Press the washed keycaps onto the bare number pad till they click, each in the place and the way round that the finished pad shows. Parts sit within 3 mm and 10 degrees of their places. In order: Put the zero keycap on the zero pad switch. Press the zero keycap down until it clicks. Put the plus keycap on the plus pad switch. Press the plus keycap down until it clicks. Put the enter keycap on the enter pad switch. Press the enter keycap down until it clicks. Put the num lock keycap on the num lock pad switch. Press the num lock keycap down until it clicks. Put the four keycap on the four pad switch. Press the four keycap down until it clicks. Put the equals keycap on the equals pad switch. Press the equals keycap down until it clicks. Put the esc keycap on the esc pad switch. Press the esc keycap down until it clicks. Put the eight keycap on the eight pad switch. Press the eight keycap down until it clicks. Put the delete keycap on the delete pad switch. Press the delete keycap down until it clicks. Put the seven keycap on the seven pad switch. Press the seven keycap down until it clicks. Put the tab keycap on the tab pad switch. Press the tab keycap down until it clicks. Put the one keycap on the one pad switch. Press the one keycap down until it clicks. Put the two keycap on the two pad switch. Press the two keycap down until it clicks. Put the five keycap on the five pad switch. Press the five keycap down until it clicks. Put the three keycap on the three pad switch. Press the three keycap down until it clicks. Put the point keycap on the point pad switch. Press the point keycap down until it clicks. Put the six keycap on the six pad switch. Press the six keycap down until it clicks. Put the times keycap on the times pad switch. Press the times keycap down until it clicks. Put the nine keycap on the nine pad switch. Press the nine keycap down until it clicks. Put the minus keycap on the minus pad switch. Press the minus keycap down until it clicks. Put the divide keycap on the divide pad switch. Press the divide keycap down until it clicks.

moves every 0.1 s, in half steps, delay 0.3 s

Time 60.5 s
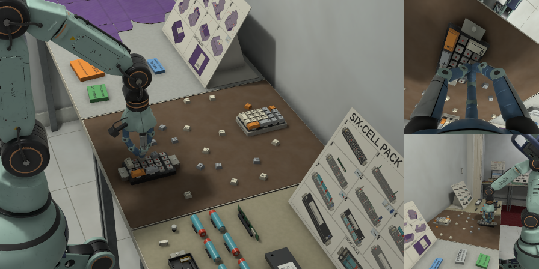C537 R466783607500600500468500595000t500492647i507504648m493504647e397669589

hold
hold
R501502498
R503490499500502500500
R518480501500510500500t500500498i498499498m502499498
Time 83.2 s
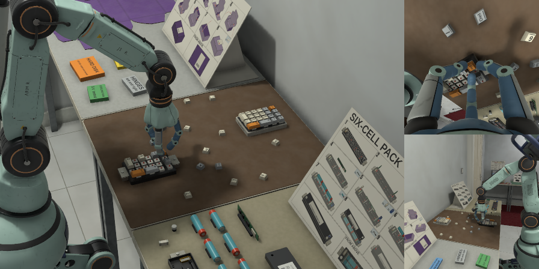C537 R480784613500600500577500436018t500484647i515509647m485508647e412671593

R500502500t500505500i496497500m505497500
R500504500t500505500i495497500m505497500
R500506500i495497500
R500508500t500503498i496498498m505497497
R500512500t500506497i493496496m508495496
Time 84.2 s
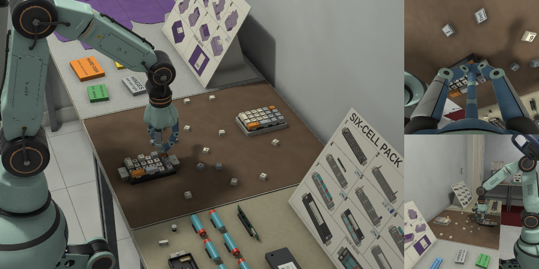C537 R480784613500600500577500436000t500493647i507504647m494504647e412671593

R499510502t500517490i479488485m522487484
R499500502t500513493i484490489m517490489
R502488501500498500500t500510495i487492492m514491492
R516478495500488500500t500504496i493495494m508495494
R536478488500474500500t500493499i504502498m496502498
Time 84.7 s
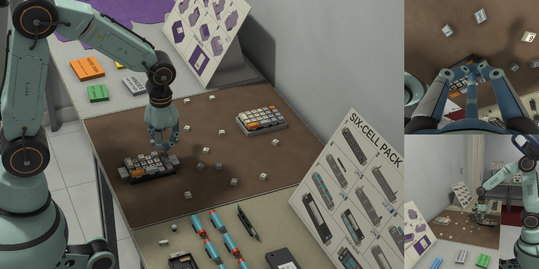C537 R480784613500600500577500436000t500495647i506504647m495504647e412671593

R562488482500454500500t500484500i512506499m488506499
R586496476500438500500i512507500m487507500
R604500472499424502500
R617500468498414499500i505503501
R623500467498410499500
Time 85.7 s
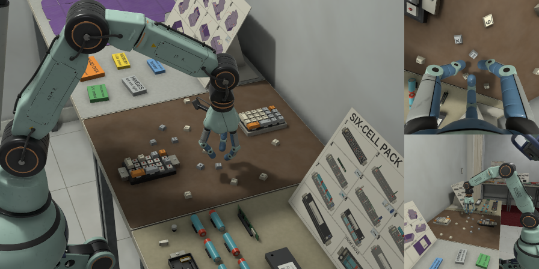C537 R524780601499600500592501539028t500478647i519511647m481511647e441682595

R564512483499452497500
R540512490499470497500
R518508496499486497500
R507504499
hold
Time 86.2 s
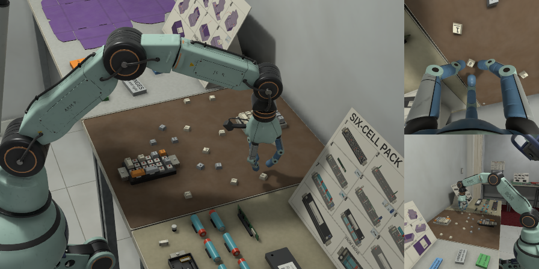C537 R547782594499600500553500585028t500478647i519511647m481511647e462699593

R500500500500500500500
hold
R500502500
R500510500
R500522500500502500500
R500530500500504500500
R500532500
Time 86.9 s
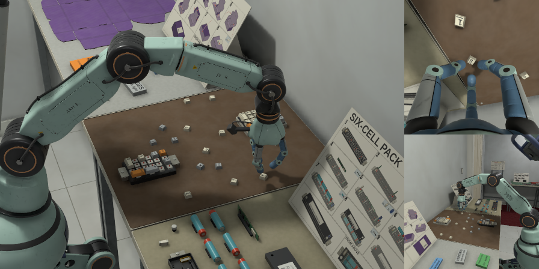C537 R549784594500600500549500587028t500478647i519511647m481511647e464701592

R500526500
R500518500t500502500i499500500m501499500
R500512500t500505498i495497498m505497498
Rt500506500i496498500m504498500
Rt500505500i496498500m504498500
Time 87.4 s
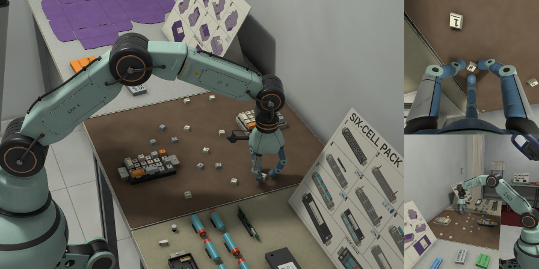C537 R549791594500600500551500586028t500478647i519511647m481511647e466703593

R500500500t500504501i497498501m503499501
Rt500505500i496498500m504498500
Rt500506500i500499500m502499500
Rt500503498i497498498m503498498
Rt500504497i494496496m506496496
hold
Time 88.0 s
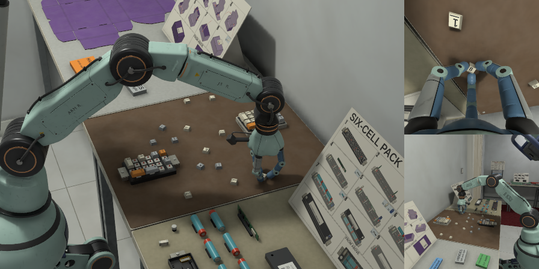C537 R549792594500600500551500586015t500486647i514508647m486508647e466703593

Rt500505498i493497497m507496497
Rm507497498
Ri493498498
R500498500
R500488500
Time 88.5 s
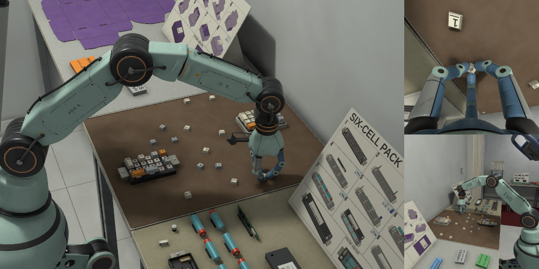C537 R549792594500600500551500586013t500487646i514507646m486507646e466703593

R497474501500502500500
R486460501500512500500
R470454504500524500500
R451460507500542500500
R432470511500558500500i493497497m508498496
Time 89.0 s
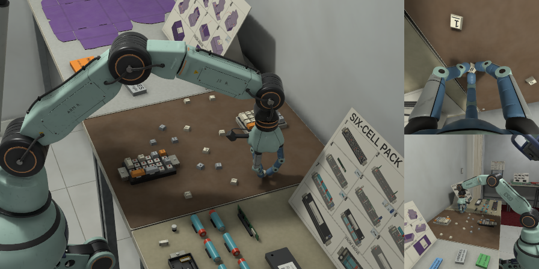C537 R548788594500600500553500585013t500488646i513508647m486507647e465702593

R415484513500570500500
R406496515502580501500
R401500514502584501500
R399500514500584500500
R401498514500584500500
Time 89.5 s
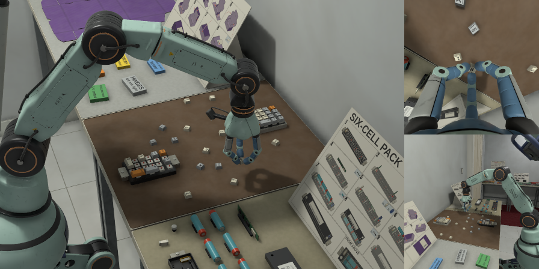C537 R531780597501600500587500548013t500488646i513508647m487508647e451689594

R401498514502584501500
R404500514502584501500
R401500514502586501500
R401500514502584501500
R404502514502582501500
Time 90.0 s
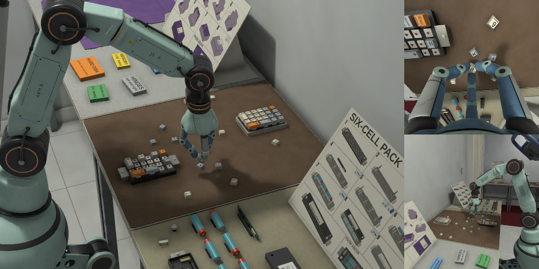C537 R503780600501600500596499471013t500488646i513508647m487508647e429676594

R416506511501574503500t500503499i492498497m507497497
R432510511501560503500
R451514507501544503500
R468512505500528500500
R485508503500514500500
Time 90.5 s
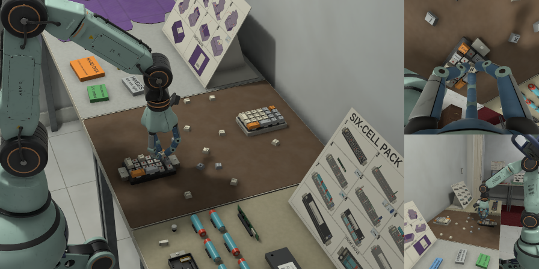C537 R478781604501600500550499413013t500488646i513508647m487508647e407671592

hold
hold
hold
R501504498500496500500
R501508498
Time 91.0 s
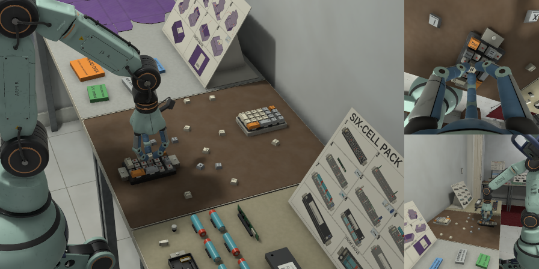C537 R472783605500600500533500406013t500488647i513508647m487508647e402670591

R500508500500498500500
R500508500
R500506500
R500504500t500502499i494498497m506498497
Rt500501500i498499499m502499499
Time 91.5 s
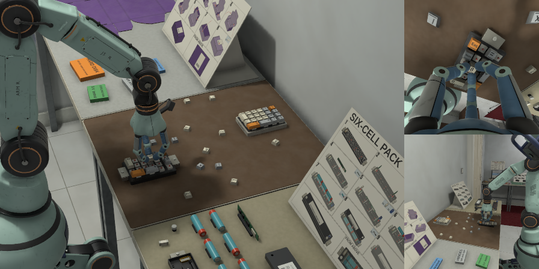C537 R472785605500600500535500406013t500488647i513508647m487508647e403670591

Rt500499500i501501500m499501500
Rt500497500i503502500m497502500
Rt500495500i504503500m496503500
Rt500493500i505503500m495503500
Ri502501500m498501500
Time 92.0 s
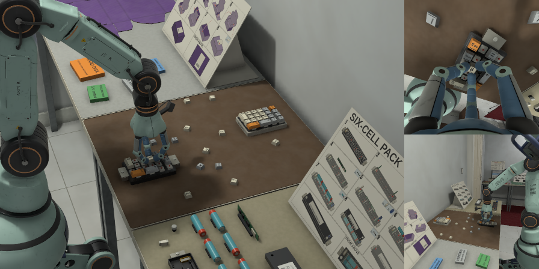C537 R472786605500600500535500406015t500487647i514509647m485509647e404670591

hold
hold
hold
R500490500t500506500i495497500m505497500
R503482499
R501486498t500506500i495497500m505497500
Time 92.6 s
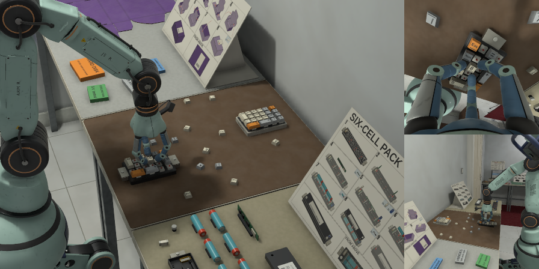C537 R472786605500600500535500406026t500480647i518511647m482511647e404670591

Rt500506500i495497500m505497500
R500500500t500506500i495497500m505497500
Rt500506500i495497500m505497500
Rt500506500i495496500m505497500
R500502500t500505500i495496500m505497500
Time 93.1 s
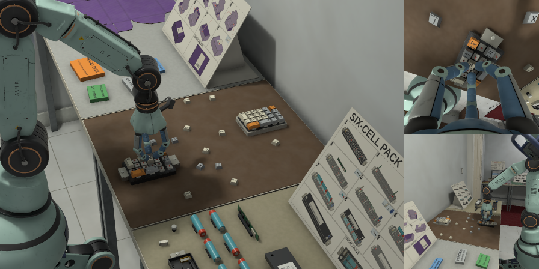C537 R472783604500600500535500406013t500487647i513508647m487508647e402670591

R500506500t500502499i497498499m504498499
R500510500500498500500t500505497i494496496m506496496
R500506500500492500500t500506497i493496496m507496496
R500504500500486500500m506496497
R500508500
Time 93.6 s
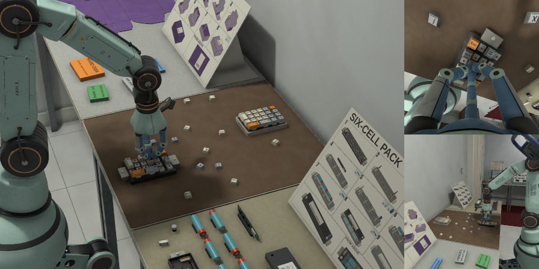C537 R472784604500600500535500406000t500493648i507505648m493505648e403670591

R500514500t500509496i489493494m511494494
Rt500519489i478487484m522487484
Rt500527482i469482473m531482473
hold
Ri470482473
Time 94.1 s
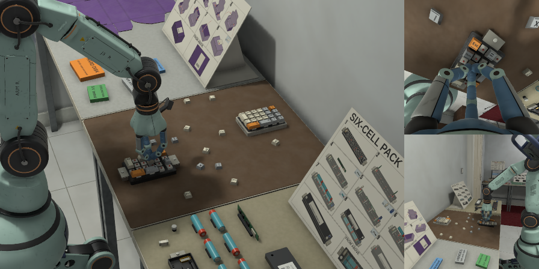C537 R472784604501600500541499409000t500494647i506504647m493504647e403670591

hold
R500498500
R503486504i471483474m529483474
R511476517t500516488i480488483m521488483
R518476537500504500500t500498497i498498495m502498495
R535486565500508500500t500484500i512506500m488506500
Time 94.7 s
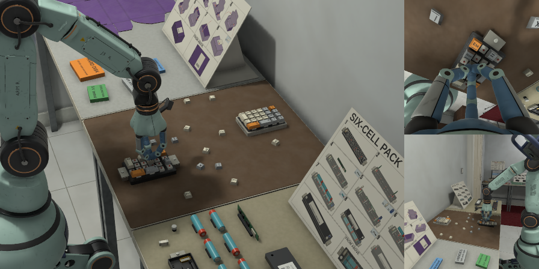C537 R472784605500600500541500409000t500495647i505503646m495503646e403670591

R548496588500510500500i513508501m487508501
R551506594502510501500t500488501i512507502
R546512587503510499500
R534514567503508499500t500498500
R522514544
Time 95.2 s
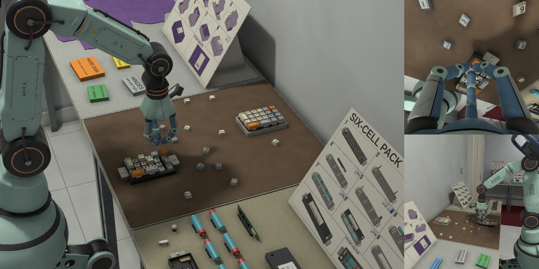C537 R479780618500600499537499407014t500483646i512507645m487507645e411671592

R512508520501502498500
hold
R500500500
hold
R500502500
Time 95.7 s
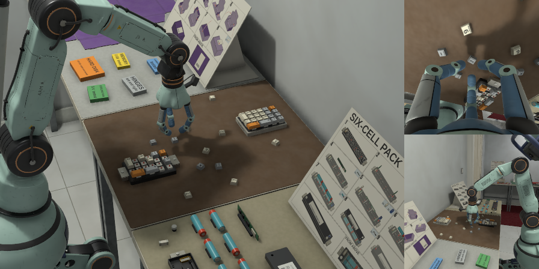C537 R487783634500600499531499405028t500478647i519511646m481511647e423675598

R501512498
R499522497
R501530498
R500532500
R500528500
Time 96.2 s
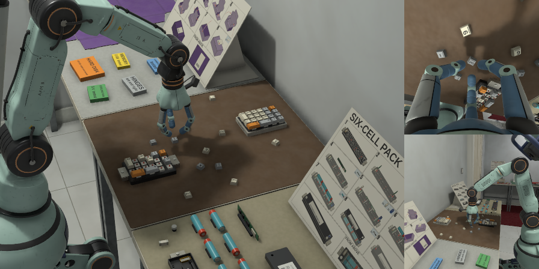C537 R488785634500600500531500405028t500478647i519511647m481511647e423675598

R500520500m501499500
R500510500t500504499i495498498m505497498
R500504500t500505500i496498500m504497500
R500502500m504497500
Rt500504501i498498501m503498501
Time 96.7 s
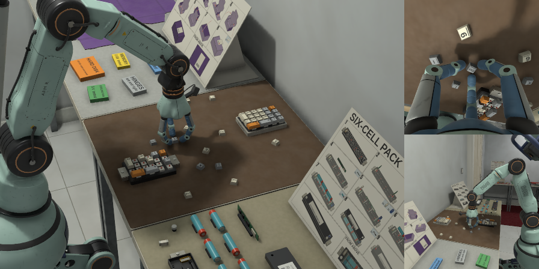C537 R488792634500600500531500405027t500478647i519511646m482511647e427676600

Rt500504500i497498500m504498500
Rt500505500i496498500m505498500
Rt500505500i500501500m500500499
Rt500501499i497499499m503499499
Rt500504497i493496496m507496496
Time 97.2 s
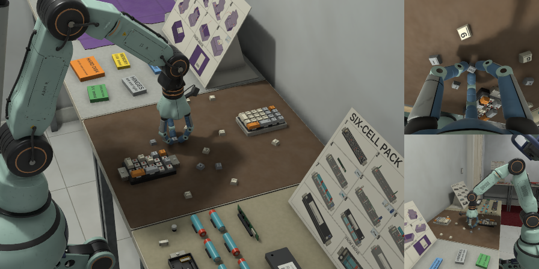C537 R488792634500600500531500405016t500485647i515508647m486508647e427676600

hold
hold
Rt500503499m506498498
Ri494498498
hold
R500500500
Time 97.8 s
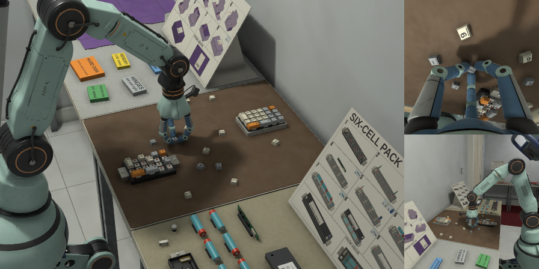C537 R488792634500600500531500405013t500486646i514508646m487507646e427676600

R500490500
R500476500
R500460500
R500452500500496500500
R500460496500486500500
R500470488499474502500
R499482481499456502500
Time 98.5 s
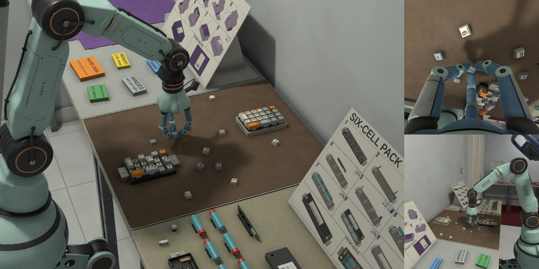C537 R488785634500600500532500405014t500487646i514508647m487507647e424675599

R499494477500438500500
R499500472500422500500m507498497
R498500470499414502500
R498502467499410502500
R498502467497408501500
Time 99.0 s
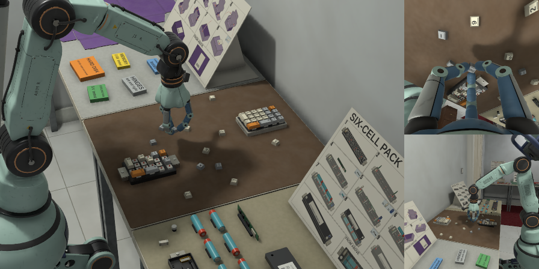C537 R487780629500600500567500426014t500487646i514508647m487507647e420673596

R498500467497408501500
R498500467499408502500
R499500465500410500500
R500500466500408500500
R498500467497408501500
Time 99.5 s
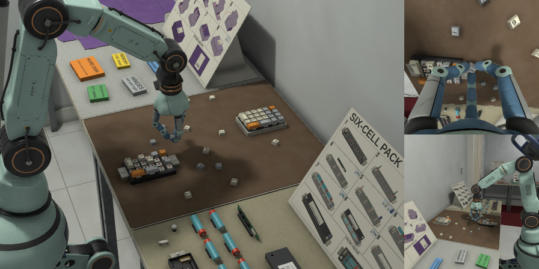C537 R487780620500600500600500503014t500487646i514508647m487507647e417673594

R498500467497408501500
R498498467499410502500i493498497
R498500467499408502500
R498500467497408501500
R499502468498412499500
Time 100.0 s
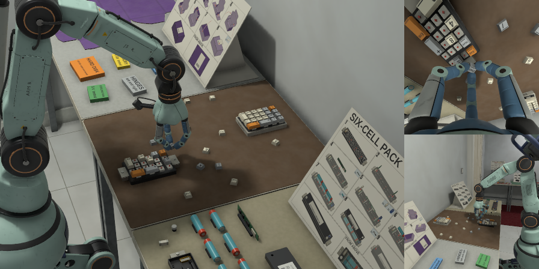C537 R486780610500600500562500578014t500487646i514508647m487507647e414672593

R499506472500420500500
R498512474499432502500
R498514483497452501500
R499514490498470499500
R500508496500486500500
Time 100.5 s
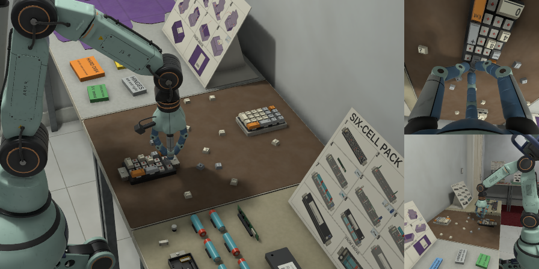C537 R486781602500600500486500599014t500487646i514508647m487507647e413672593

hold
hold
hold
R499504497500498500500
R500508496
R499510497500498500500
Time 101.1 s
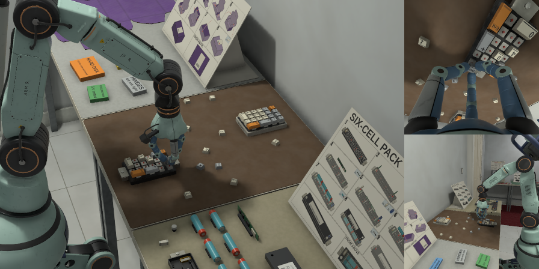C537 R486783600500600500467500594014t500487646i514508647m487507647e414672593

R500510500
R500508500
Rt500501499i494498497m506498497
Rt500501500i498499499m502499499
Rt500499500i501501500m499501500
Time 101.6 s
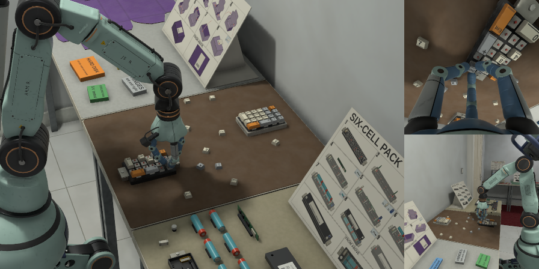C537 R486785599500600500465500594014t500487646i514508647m487507647e415672593

Rt500497500i503502500m497502500
Rt500495500i504503500m496503500
hold
Rt500497500i501501500
Rt500498500
